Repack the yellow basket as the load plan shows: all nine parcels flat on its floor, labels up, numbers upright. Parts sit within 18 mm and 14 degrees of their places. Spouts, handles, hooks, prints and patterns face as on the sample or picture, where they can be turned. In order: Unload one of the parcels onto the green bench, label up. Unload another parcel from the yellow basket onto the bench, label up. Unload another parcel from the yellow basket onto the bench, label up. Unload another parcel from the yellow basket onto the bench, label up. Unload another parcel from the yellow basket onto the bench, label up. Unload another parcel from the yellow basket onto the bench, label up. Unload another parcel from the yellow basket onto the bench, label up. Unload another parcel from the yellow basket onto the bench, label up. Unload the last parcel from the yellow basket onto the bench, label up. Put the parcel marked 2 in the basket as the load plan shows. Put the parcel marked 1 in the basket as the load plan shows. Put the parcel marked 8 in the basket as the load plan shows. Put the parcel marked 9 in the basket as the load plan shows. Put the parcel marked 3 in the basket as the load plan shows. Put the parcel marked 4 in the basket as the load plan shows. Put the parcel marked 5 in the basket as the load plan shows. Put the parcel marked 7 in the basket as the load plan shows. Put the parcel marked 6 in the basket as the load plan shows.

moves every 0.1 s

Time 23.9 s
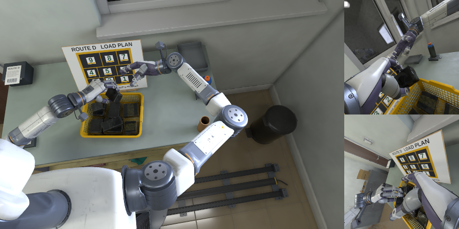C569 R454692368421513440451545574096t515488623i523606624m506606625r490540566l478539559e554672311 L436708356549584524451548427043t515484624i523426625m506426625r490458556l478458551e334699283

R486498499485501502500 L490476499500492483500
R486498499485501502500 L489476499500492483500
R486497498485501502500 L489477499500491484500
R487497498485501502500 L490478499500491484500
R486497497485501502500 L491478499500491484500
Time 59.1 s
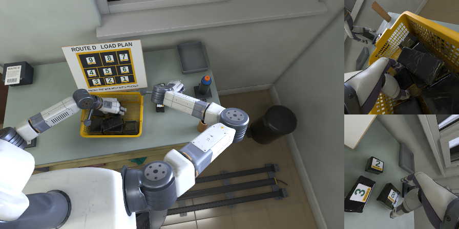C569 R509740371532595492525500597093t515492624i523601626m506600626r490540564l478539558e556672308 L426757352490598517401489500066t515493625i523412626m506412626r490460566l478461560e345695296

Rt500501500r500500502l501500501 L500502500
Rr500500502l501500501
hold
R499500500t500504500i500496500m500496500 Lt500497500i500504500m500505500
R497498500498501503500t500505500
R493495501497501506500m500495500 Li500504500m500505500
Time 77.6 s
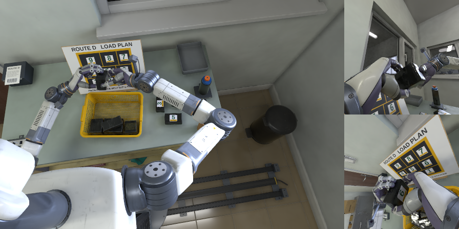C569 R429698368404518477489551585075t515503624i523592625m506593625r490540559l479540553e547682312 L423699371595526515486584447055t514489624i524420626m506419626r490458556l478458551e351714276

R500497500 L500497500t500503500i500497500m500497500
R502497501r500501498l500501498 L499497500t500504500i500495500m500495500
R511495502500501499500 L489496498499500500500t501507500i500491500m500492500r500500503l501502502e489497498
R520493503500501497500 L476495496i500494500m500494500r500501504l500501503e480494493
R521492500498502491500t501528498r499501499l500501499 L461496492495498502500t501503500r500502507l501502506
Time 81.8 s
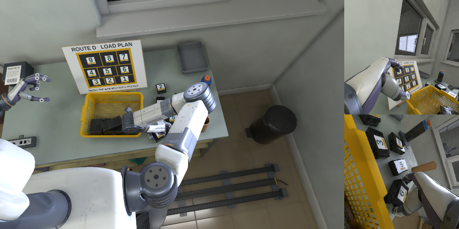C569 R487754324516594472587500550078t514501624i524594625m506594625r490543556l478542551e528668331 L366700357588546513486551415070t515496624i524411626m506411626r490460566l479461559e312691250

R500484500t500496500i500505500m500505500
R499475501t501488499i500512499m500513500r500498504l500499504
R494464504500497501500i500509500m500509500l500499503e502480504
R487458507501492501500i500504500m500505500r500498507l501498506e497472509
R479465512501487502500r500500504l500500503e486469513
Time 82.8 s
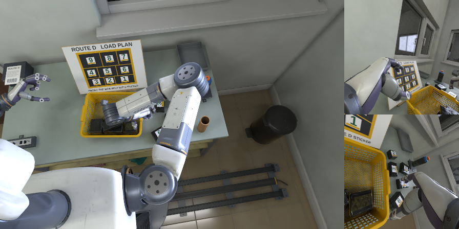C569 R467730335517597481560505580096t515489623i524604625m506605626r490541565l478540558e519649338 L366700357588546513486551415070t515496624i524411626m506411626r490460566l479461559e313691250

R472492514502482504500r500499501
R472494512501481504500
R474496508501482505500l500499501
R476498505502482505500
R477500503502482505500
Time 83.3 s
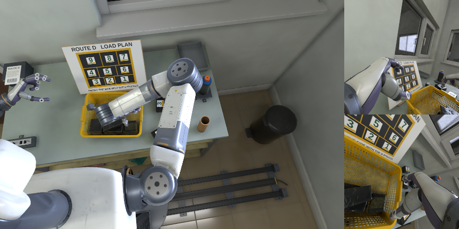C569 R453728340514598489530506595096t515489623i524604625m506605626r490540566l479539559e513646340 L366700357588546513486551415070t515496624i524411626m506411626r490460566l479461559e312691250

R477501502501482505500
R478503500501482505500
R479504499502482505500
R480506497502482505500
R480506495501482504500
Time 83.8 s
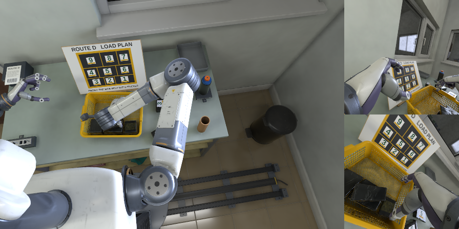C569 R442730340509600495497505600096t515489623i524604625m506605626r490540566l479539560e511646341 L366700357588546513486551415070t515496624i524411626m506411626r490460566l479461559e312691250

R481507494501482504500
R481508493501482505500
R482509493502482505500
R484509493502483505500
R487508493501486504500e499502500
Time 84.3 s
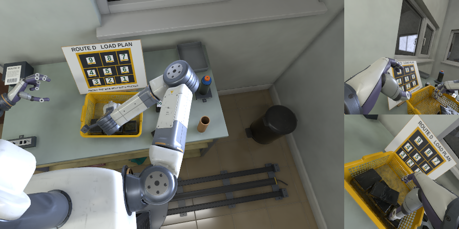C569 R432734336502600500465501594096t515489623i524604625m506605626r490540566l479539560e510649341 L366700357588546513486551415070t515496624i524411626m506411626r490460566l479461559e312691250

R491505495500490503500
R495502498
hold
R500500500500500500500
R500500500
R500501500t500510502i500494501m500495500
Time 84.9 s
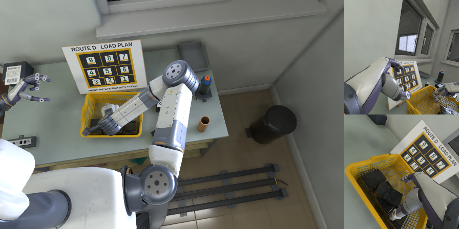C569 R430735335500600500459500591096t515489623i524604625m506605626r490540566l479539560e510649341 L366700357588546513486551415070t515496624i524411626m506411626r490460566l479461559e313691250

R500509501t500516502i500488501m500489500
R500518501500499501500t500515501i500490500m500489500
R500522500t500510500m500489500
R500521500501500500500t500507499i500494499m500488500e496515499
R500519500i500497500m500495500e493513499
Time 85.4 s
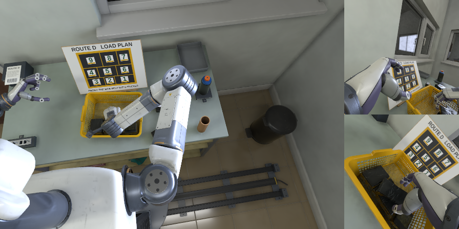C569 R430744336500600500458500591065t515508624i523589626m506587626r490540566l479539560e509656340 L366700357588546513486551415070t515496624i524411626m506411626r490460566l479461559e312691250

R500516500i500496500m500495500e496508500
R500509500i500496500e500507499
R500503500e499501500
Rt500502500i500501500
Rt500499500i500499500
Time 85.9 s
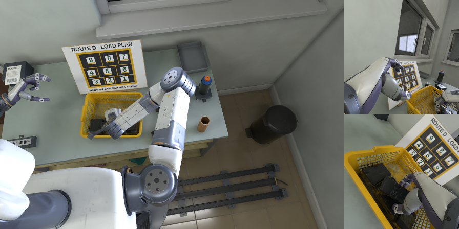C569 R430748336500600500459500591060t515510624i523586626m506585626r490540566l479539560e508658340 L366700357588546513486551415070t515496624i524411626m506411626r490460566l479461559e312691250

Rt500505500i500496500m500495500
Ri500496500 L501500501500500499500t500495500i500502500m500503499r500500499
Rt500505500i500496500m500495500 L503500501499501498500t500499500i500499500m500500499r500500501
Rt500504500i500496500m500495500 L506500502499501496500t500495500i500503500m500503500r500500499
Rt500504500i500496500m500495500 L507501503499501494500t500501500i500500499m500499500r500500501
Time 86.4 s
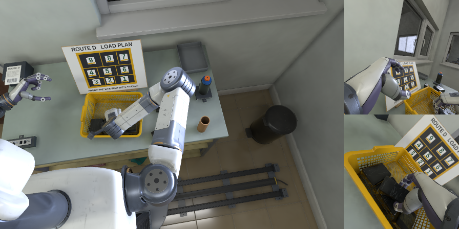C569 R430748336500600500459500591048t515516624i523580626m506578626r490540566l479539560e508658340 L368700357590543512487550415065t515492624i524412625m506412625r490460566l479461559e313692251

Ri500495500m500494500 L508501503499501493500i500501500
Rt500499500i500495500m500500499 L510500503499502492500i500499500m500499500
Ri500494500 L511500504499502491500e515517507
Rt500505500i500498500m500496499 L511501504499502491500t500501500e517519507
Rt501517498i500495499m500491499r500500498l500501498 L512502504498502491500e517518506
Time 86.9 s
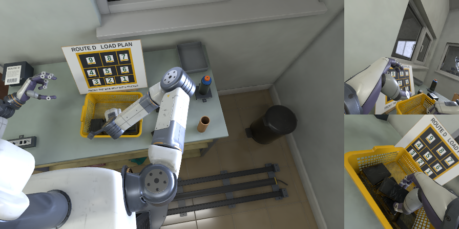C569 R430748336500600500459500591047t515514624i524575626m506576625r490540566l479539560e508658340 L373700359595530508492550414067t515494624i524412625m506412625r490460566l479461559e320699254

R500499500t502527495i499491498m500487497r500500497l501500497 L512501504498502491500e517516506
R500488500t502528493i499488497m500487496l501501497 L511501504498502491500e518515506
R499476502500500502500i499487497m500485496r500500497l501501497 L511500504499502491500e518514506
R498465507501500507500r500500497 L512501503499502491500e518514506
R497461512502501512500l500500498 L512501503499502491500e518514506
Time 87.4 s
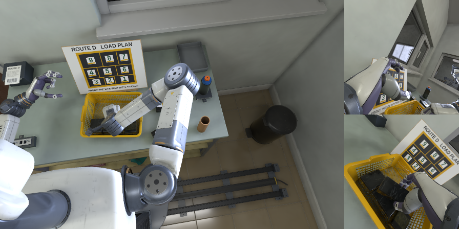C569 R429737338494600501459496591043t515517624i524575625m506575625r490540561l479540555e511652340 L380699361599513504497549413067t515494625i524412625m506412625r490460566l479461559e329707257

R497464517502502516500t502527494r500500497l500500498 L512500504498502491500e519514506
R495472520502502519500 L512500504498502491500e520513506
R495476521503501520500r500501497l500501498 L512501504498502491500e518510506
R495477521503501520500 L512501504499501491500
R495478520503502520500 L512501504499501491500
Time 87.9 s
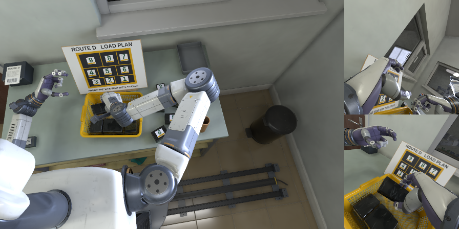C569 R426723347464593506464481591043t515517624i524575625m506575625r490541558l479541552e528651335 L385699363600498501502547412067t515494625i524412625m506412625r490460566l479461559e339713261

R495478520503502520500r499501499l500501498 L512501504499502490500
R495478520503502519500 L512500504499502491500e522510507
R494478520503502519500 L513500504498502491500e523510505
R494478520503502520500r500501499 L516500503498502492500e521509504
R494478520503502520500 L519498502499502493500e522508503
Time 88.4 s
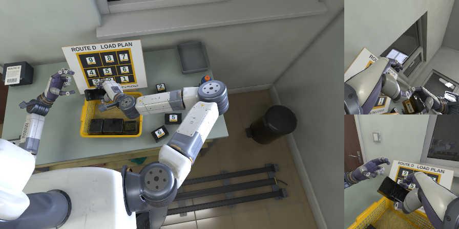C569 R421710359432572512479465591043t515517624i524575625m506575625r490542556l478542551e538660328 L393698365598480497506544410067t515494625i524412625m506412625r490460566l479461559e349718264

R494479521503502520500 L519497501500501496500e522508501
R494480520503502519500 L518497500500500498500e517506500
R496484515503502516500 L513498500
R496488511502501511500 L509498499
R498494506501501506500 L504499499
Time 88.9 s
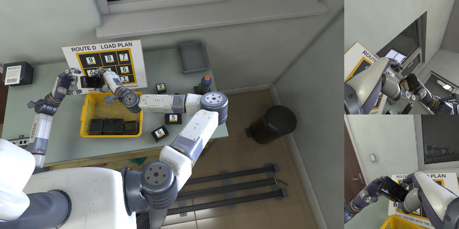C569 R418700367416551517492457590043t515517624i524575625m506575625r490542556l478542550e540671323 L401697365597477497507544410067t515494625i524412625m506412625r490460566l479461559e357721264

hold
hold
L500500500
L502500500t500496500i500505500m500505500
L513498499
L524496498499500501500t500496500i500505500m500505500
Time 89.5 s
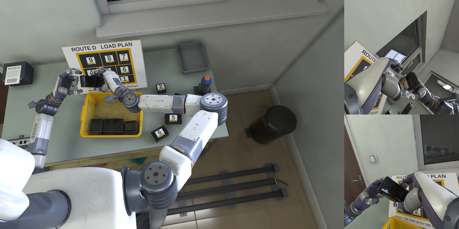C569 R418700368415550517493457590043t515517624i524575625m506575625r490542556l478542550e540672323 L403696365597477497507543410061t515492625i524416625m506415625r490460566l479461559e358721264

L525495498t500496500i500505500m500505500
R500499500 L520496498500499501500t500496500i500505500m500505500
L510498499t500496500i500505500m500505500
L503499500t500496500i500505500m500505500
Lt500496500i500505500m500505500
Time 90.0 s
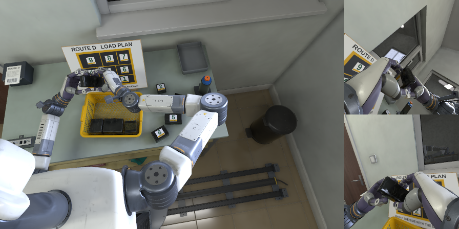C569 R418700367415550517493457590043t515517624i524575625m506575625r490542556l478542550e540672323 L411695364598479498508543410049t515486625i524422625m506422625r490460566l479461559e361722263

R500500500 Lt500496500i500501500m500505500
Lt500499500m501500500
Lt501490499i500505500m500504499r500500498l500500499
Lt501480496i499510498m500509497r500500497l501500498
Lt502474494i499514497m499513496l501499497
Rt503528493m499486495r500501500 Lr500500497
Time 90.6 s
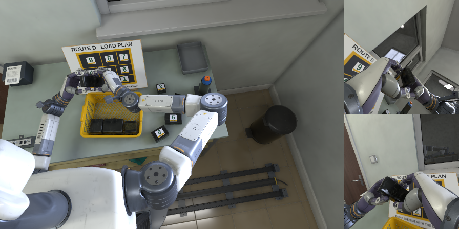C569 R418700367415550517493457590043t515516624i524575625m506575625r490542556l478542550e540672323 L411695364598479498507543410043t515483624i524425625m506424625r490460564l479461557e361722263

Lt502474494i499515497m500514496r500500497l501500497
Rt502521496i499491499m500489497 Lr500500497l500500498
R500499500t501507499i500497499m500496499 L500499500r500500497l500500498
R500498500t500499500i500501500m500501500r500499500 L500497500r500500497l500500498
R500497500t500497500i500503500m500503500 L500497500
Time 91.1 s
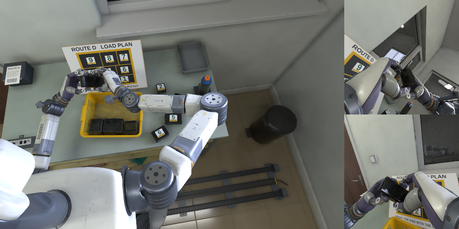C569 R418700367415550517493457590045t515515624i524575625m506575625r490543556l478542551e540671323 L411694364598479498507543410043t515483624i524425625m507425625r490460560l479461554e361722263

R501496499t500496500i500505500m500505500 L498498500r500499497l500499498
R509493497t500485500i500517500m500517500r500499502l500498504e509491497 L488501500501500501500
R516492494499500499500t500482500i500519500m500519500r500498506l500499503e515486494 L479505499503501503500
R514503487496501494500t500487500r500500505l501498506e510484498 L478510498508502507500
R507516480492502489500r500499503l501499503e503484504 L484512497512503510500r499499499l500499499
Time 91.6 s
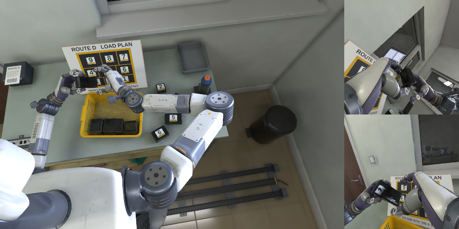C569 R423698365417553517492459591083t515497625i524595625m506595626r490541561l478540554e544666322 L404696363599484496504548412043t515483624i524425625m507425625r490459557l479460552e357721264

R501525477490503486500m500501500r500500502l500500502e494486510 L486513497514503512500
R498528477489503486500t500501500r500500502l500500502e487489513 L487513497515504513500
R498529477489503485500r500500502e484491514 L488513496515504513500r500498499
R498528477489503485500r500500502e481494514 L488513495515504513500
R498528476490503485500r500500502l500500502e478498514 L488513495515504513500
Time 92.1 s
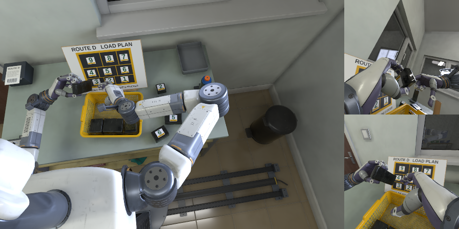C569 R423713352434575509489479597084t515497625i524597625m506596625r490541564l478539558e538661328 L398704361599509488485568428043t515483624i524425625m507425625r490457556l478459551e351716271

R498529477490503485500r500500502e474498515 L488513495515504513500
R497529477489503485500 L488512496515504512500
R497528478489504486500 L488513496515504512500
R497528478490503486500 L489513495515505512500
R498527479490503486500e470506510 L489512495515506513500
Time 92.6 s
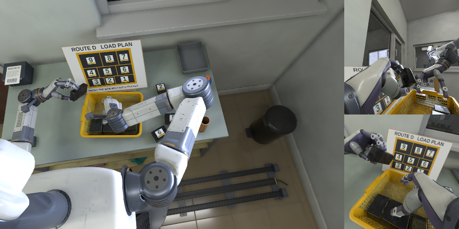C569 R423729340456590497493500600084t515497625i524597625m506596625r490541566l478539559e524663334 L391712359593535487464579451043t515483624i524425625m507425625r490457556l478459551e347712276

R498522483492503489500e475502509 L489512495514506513500
R498516488495502492500e481502506 L489512496514506512500
R499508494497501496500e490503502 L489513495514507512500t503473494
R500503498499500498500 L490512495515508512500
L491512495514508511500
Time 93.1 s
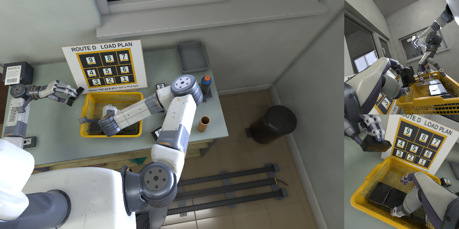C569 R423736334467594490497510599084t515497625i524597625m506596625r490541566l478539559e516665337 L385720356581558489441578477043t516483625i524425625m507425625r490457556l478459551e342707280

L491511496514508511500
L490512495514509511500
L490512495514510511500
L491512495513510511500
L491511496513510511500
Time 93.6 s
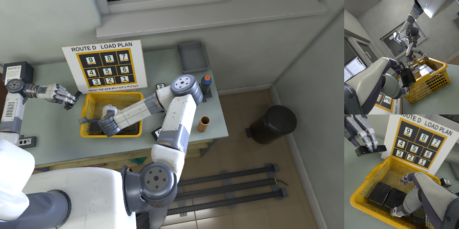C569 R423736334468594490496509599084t515497625i524597625m506596625r490541566l478539559e516664337 L379727354566575493426566507043t516483625i524425625m507425625r490457556l478459551e339703283

L491511496513510511500
L491511495512511511500
L492512495512511511500
L492512495512511511500e491493500
L491511495513511511500
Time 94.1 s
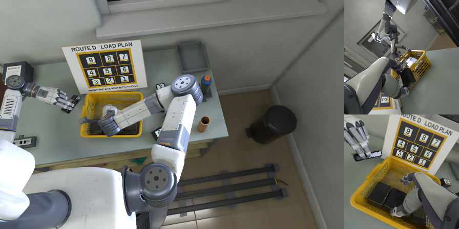C569 R423736334468594490496509599084t515497625i524597625m506596625r490541566l478539559e516664337 L374734351549587500418546535043t516483625i524425625m507425625r490457556l478459551e336699284

L491511495513511511500
L491512495512511511500
L491512495512511511500
L491512495512511510500
L491513495512511510500
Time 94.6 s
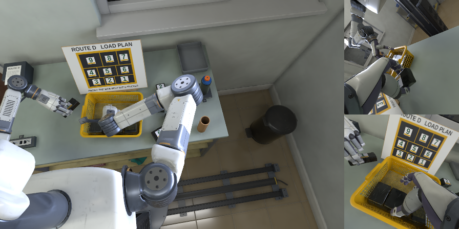C569 R423736334468594490496509599084t515497625i524597625m506596625r490541566l478539559e516664337 L369740349532594513421519559043t516483625i524425625m507425625r490457556l478459551e332698281

L492519495511511510500
L493526495510509509500
L496531497506505505500
L499532499
L501525499
